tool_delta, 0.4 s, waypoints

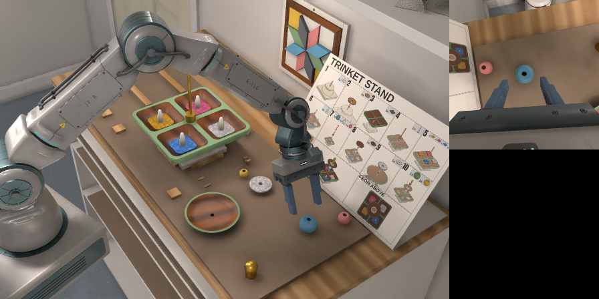R 185 919 885, 20 91 -37, -88 0 -47, 57. Base. Camera 995, 0 65 76, 100 0 0

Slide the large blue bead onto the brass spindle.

R500501546 B500500500
